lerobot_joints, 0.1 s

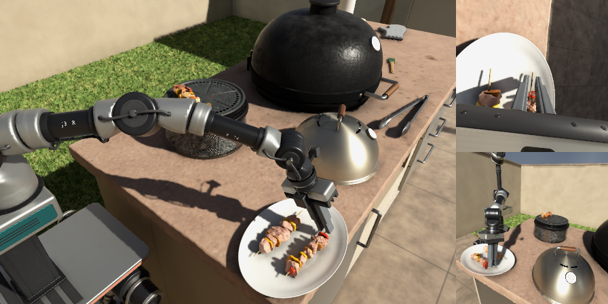R joints 39 78 -37 35 38 48 -59, 538 -632 42, 23 -38 -90, -6 -93 37, 14. Torso joints 279. Camera -66 -811 743, 60 52 -61, 65 -76 -1
{"j1.pos": 39.1, "j2.pos": 78.1, "j3.pos": -36.8, "j4.pos": 34.5, "j5.pos": 37.9, "j6.pos": 48.0, "j7.pos": -58.9, "grip.pos": 11, "t1.pos": 279.2}

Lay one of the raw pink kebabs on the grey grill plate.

{"j1.pos": 40.3, "j2.pos": 80.5, "j3.pos": -36.9, "j4.pos": 30.6, "j5.pos": 37.8, "j6.pos": 48.6, "j7.pos": -57.8, "grip.pos": 11, "t1.pos": 279.2}
